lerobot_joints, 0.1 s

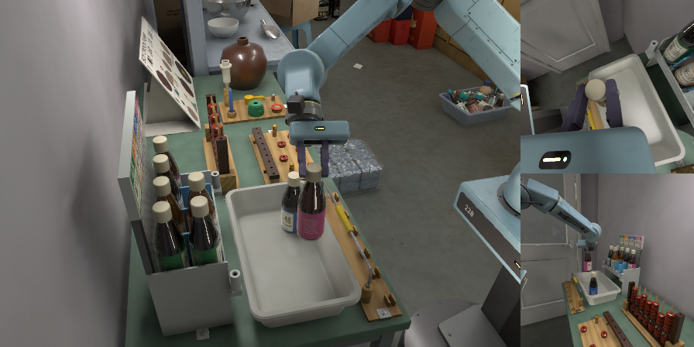R joints 55 51 61 98 1 55 69, 594 -11 285, 17 79 -59, 98 -22 -1, 27. Torso joints 573. Base. Camera 781 545 726, -15 -78 -61, -98 20 -2
{"j1.pos": 55.1, "j2.pos": 50.7, "j3.pos": 60.6, "j4.pos": 98.3, "j5.pos": 0.9, "j6.pos": 55.2, "j7.pos": 69.3, "grip.pos": 37, "t1.pos": 573.0, "forward.pos": 0.0, "left.pos": 0.0, "turn_left.pos": 0.0}

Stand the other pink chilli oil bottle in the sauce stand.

{"j1.pos": 57.8, "j2.pos": 45.7, "j3.pos": 61.7, "j4.pos": 103.1, "j5.pos": 9.8, "j6.pos": 45.0, "j7.pos": 75.4, "grip.pos": 26, "t1.pos": 573.1, "forward.pos": 0.1, "left.pos": 0.0, "turn_left.pos": 0.0}
